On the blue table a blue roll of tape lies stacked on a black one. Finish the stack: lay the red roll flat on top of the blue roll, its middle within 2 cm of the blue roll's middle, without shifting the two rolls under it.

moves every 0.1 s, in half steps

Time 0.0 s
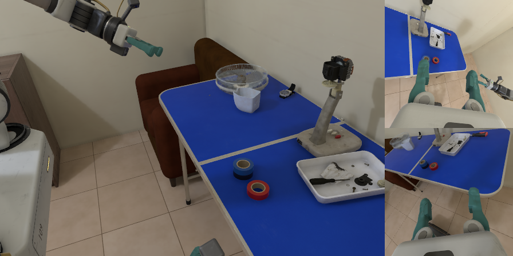C533 R508613316553549569579501438072e444518269 L479559423586545477492467406072e382498390

R498498500 L498498500
L506510497502500502500
L519530491505500507500
L536552486508500511500
L550568482508500515500
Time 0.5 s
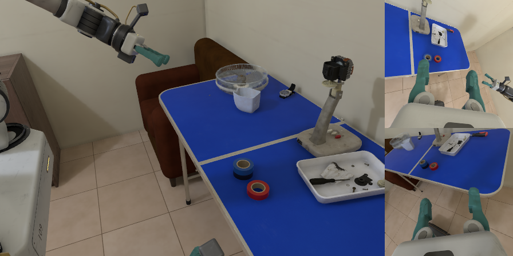C533 R508613316553549569579501438072e444518269 L485566421584550479494470405072e386498392

L557578479511500518500
L561586476513502520500
L561590474513502520500
L563592474513500520500
L563590474514500522500
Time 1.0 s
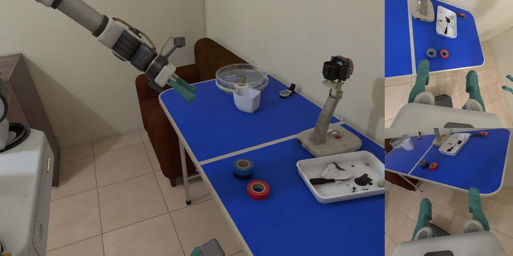C533 R508613316553549569579501438072e444518269 L501588415573566484497479402072e405502400

L563590474514502522500
L561590474513502520500
L561590476513502520500
L561590476513502520500
L563590476513502520500
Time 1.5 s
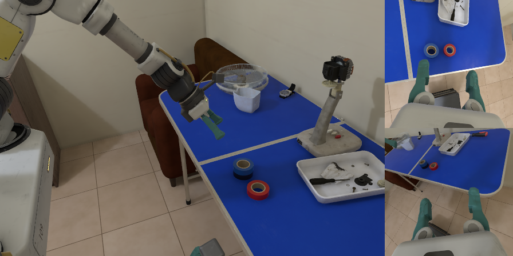C533 R508613316553549569579501438072e444518269 L517612409559580490498489401072e428515400

L563590474513502520500
L561590474511502520500
L561590476511502520500
L559590478511502520500
L551582480511502517500
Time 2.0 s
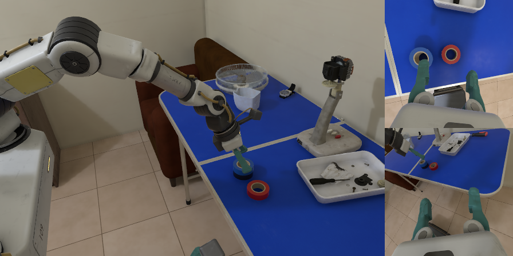C533 R508613316553549569579501438072e444518269 L533635403543590497497498400072e447541385

L542570483508502511500
L532554487
L523538490
L513522494
hold
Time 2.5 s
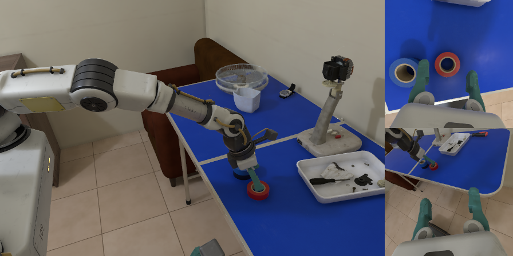C533 R508613316553549569579501438072e444518269 L539646400539592499496500400072e451560383

hold
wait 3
L496498503
L496496503
hold
hold
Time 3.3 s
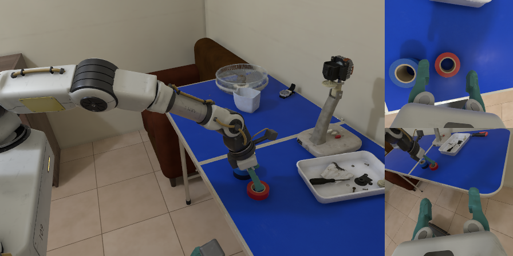C533 R508613316553549569579501438072e444518269 L539646400540592499496500400072e451560384

L498502502
L502514502
L506530501
L506540501
L504544501
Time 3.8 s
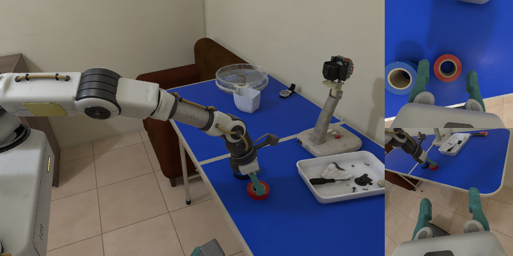C533 R508613316553549569579501438072e444518269 L541651400539592499496500400072e452567385

L500536502
L498524500
L498510500
hold
hold
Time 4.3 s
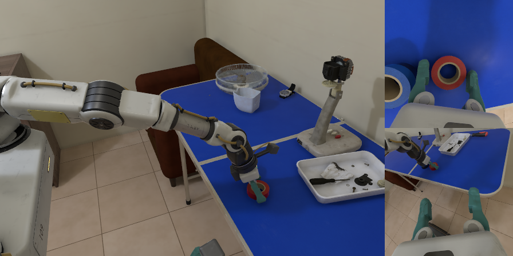C533 R508613316553549569579501438072e444518269 L541657400540592499496500400072e452573387

L498498502500500500460
L496498501500500500460
L496498501500500500460
hold
L498498500500500500460
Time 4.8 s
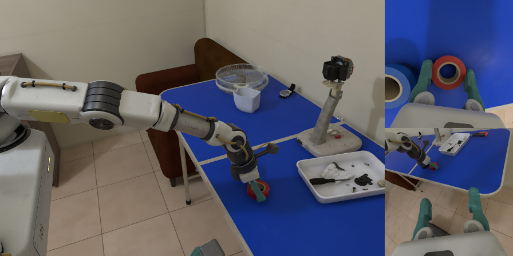C533 R508613316553549569579501438072e444518269 L541657400540592499496500400060e452573387

L498498502500500500490
L496496503500500500490
L496496503500500500490
hold
L498498500
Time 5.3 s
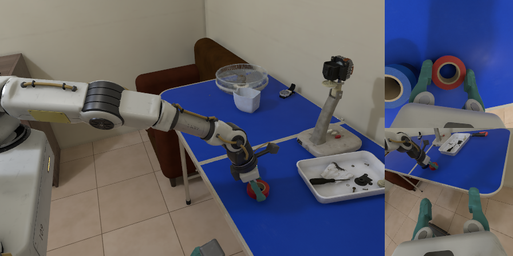C533 R508613316553549569579501438072e444518269 L541657400539592499496500400060e452574387

hold
hold
hold
hold
L496476501
L496454503
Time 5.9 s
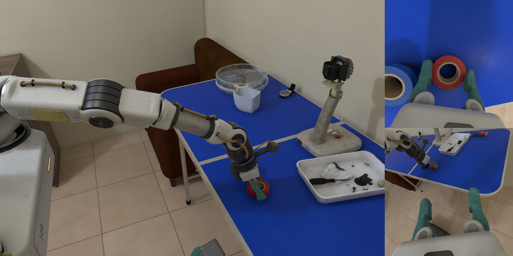C533 R508613316553549569579501438072e444518269 L541654400540592499496500400060e452572387

L495432507500496500500
L491424518500492500500
L482438541500488500500
L474462565500484500500
L472486575500484500500e501472530
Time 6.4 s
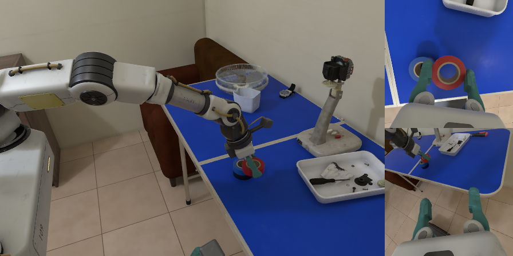C533 R508613316553549569579501438072e444518269 L538641409540592502505500400060e451557385

L471500573500486500500e501484532
L477506558500488500500
L482506541500492500500
L489502522500494500500
L495500509500498500500
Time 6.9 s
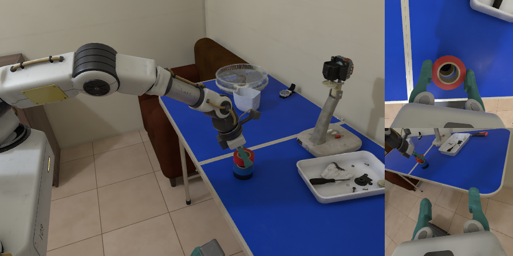C533 R508613316553549569579501438072e444518269 L534643420539592505513500401060e451555390

hold
L498498500
hold
L496502501
L496508503
L497514505
L497516505
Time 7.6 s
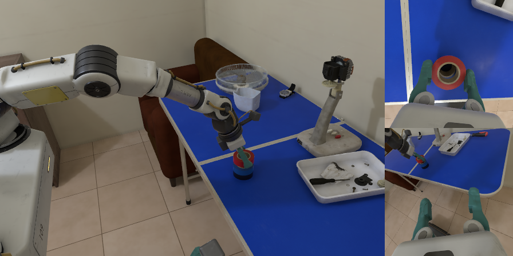C533 R508613316553549569579501438072e444518269 L533644421539592505513500401060e451556391

L496516503
L496510503
L496506503
hold
L498500500
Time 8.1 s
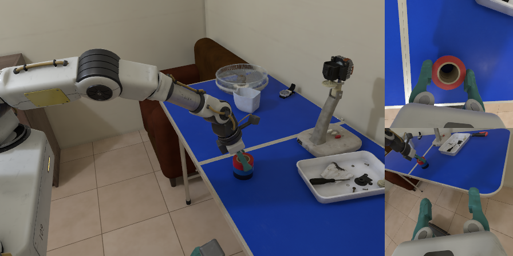C533 R508613316553549569579501438072e444518269 L533647421539592505513500401060e452558391

hold
hold
L496498501500500500512
hold
hold
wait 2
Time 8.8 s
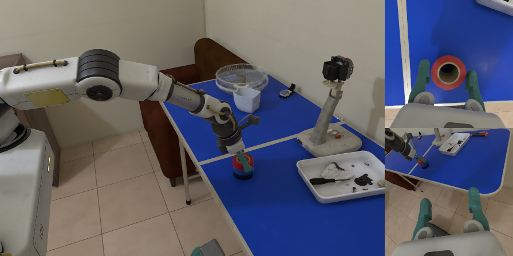C533 R508613316553549569579501438072e444518269 L533647421539592505513500401072e452558391

hold
L498494500
L496478501
L492456501
L484432501
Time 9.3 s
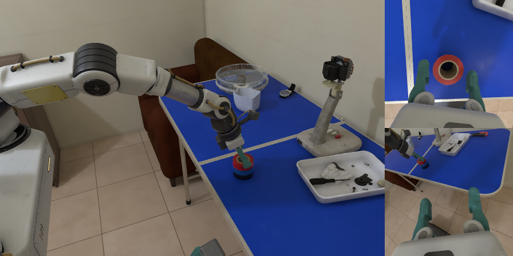C533 R508613316553549569579501438072e444518269 L532642421539592505513500401072e451555390

L471418497
L457416495
L446422494
L446440494
L455458495
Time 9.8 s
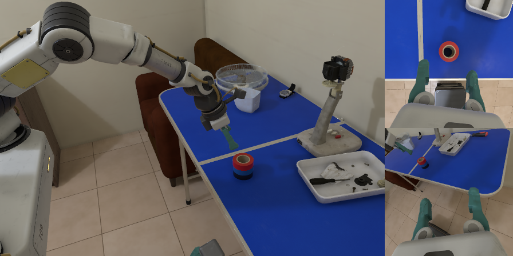C533 R508613316553549569579501438072e444518269 L522624419540592505513500401072e444535386

L471478499
L488490500
hold
hold
hold
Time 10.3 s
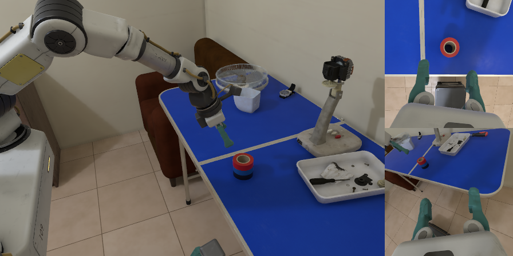C533 R508613316553549569579501438072e444518269 L520622419539592505513500401072e442531385

hold
hold
hold
hold
hold
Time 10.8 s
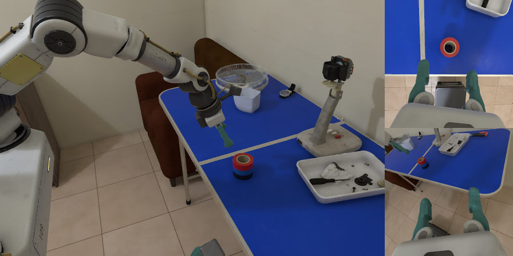C533 R508613316553549569579501438072e444518269 L520622419539592505513500401072e442531385

done
